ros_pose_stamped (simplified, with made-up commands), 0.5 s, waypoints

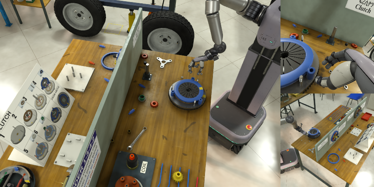R 449 -231 100, 49 19 -85, 37 -93 0, 29, tips 13 18 105, 20 60 106, 5 60 105, -8 34 55. Base. Camera 1463 282 1244, -46 -43 -78, -69 73 0
pose: {position: {x: 0.4493, y: -0.2314, z: 0.1003}, orientation: {x: -0.945, y: -0.182, z: -0.267, w: 0.051}}
gripper: {position: 0.0293}
thumb: {thumb_x: 0.0125, thumb_y: 0.0183, thumb_z: 0.1047}
index: {index_x: 0.0201, index_y: 0.0603, index_z: 0.1056}
middle: {middle_x: 0.0053, middle_y: 0.0601, middle_z: 0.1053}
ring: {ring_x: -0.0083, ring_y: 0.0338, ring_z: 0.0553}
base: {forward: 0.0000, left: 0.0000, turn_left: 0.000}

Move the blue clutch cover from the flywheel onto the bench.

pose: {position: {x: 0.4749, y: -0.2218, z: 0.0567}, orientation: {x: -0.945, y: -0.182, z: -0.266, w: 0.052}}
gripper: {position: 0.0296}
thumb: {thumb_x: 0.0123, thumb_y: 0.0180, thumb_z: 0.1047}
index: {index_x: 0.0202, index_y: 0.0602, index_z: 0.1056}
middle: {middle_x: 0.0053, middle_y: 0.0601, middle_z: 0.1054}
ring: {ring_x: -0.0083, ring_y: 0.0338, ring_z: 0.0547}
base: {forward: 0.0000, left: 0.0002, turn_left: 0.000}
